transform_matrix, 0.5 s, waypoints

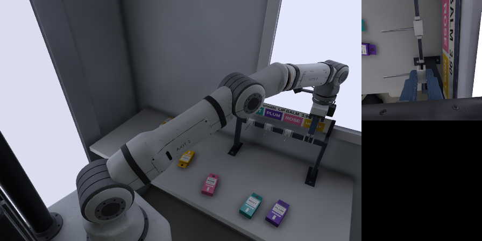R 764 -245 1059, -1 0 -100, 98 18 -1, 14. Base. Camera -60 -382 1594, 58 58 -57, 69 -72 -4
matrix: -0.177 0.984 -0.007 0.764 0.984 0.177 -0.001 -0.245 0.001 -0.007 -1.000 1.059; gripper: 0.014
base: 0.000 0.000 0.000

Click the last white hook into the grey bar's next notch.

matrix: -0.177 0.984 -0.008 0.765 0.984 0.177 0.000 -0.245 0.001 -0.008 -1.000 1.049; gripper: 0.000
